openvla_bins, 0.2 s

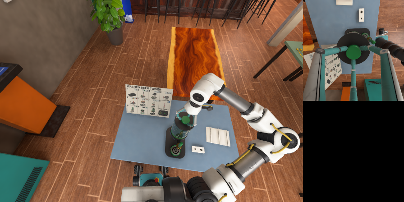R 212 115 767, 0 53 85, -64 65 -40, 45, tips 0 -29 199, 25 14 199, -26 14 199. Base. Camera 1115, 0 -53 -85

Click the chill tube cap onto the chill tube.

128 130 131 128 128 128 45 128 128 128 128 128 128 128 128 128 128 128 128
